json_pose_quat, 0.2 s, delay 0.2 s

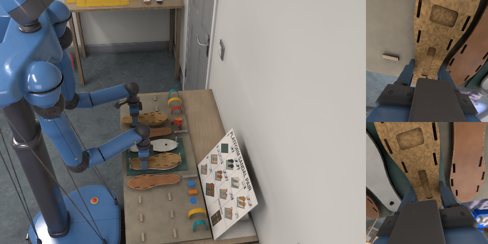R 411 -57 46, 0 0 -100, -6 -100 0, 60. L 377 261 39, 0 0 -100, 7 -100 0, 60. Base. Camera 378 -1263 1526, 13 70 -70, 99 -14 4
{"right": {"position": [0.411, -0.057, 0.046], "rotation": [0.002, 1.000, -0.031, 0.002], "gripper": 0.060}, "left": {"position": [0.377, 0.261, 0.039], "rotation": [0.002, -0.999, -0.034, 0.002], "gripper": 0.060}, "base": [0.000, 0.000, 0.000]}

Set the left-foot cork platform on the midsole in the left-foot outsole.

{"right": {"position": [0.411, -0.057, 0.050], "rotation": [0.001, 1.000, -0.031, 0.002], "gripper": 0.074}, "left": {"position": [0.386, 0.208, 0.073], "rotation": [0.002, -0.999, -0.034, 0.001], "gripper": 0.050}}
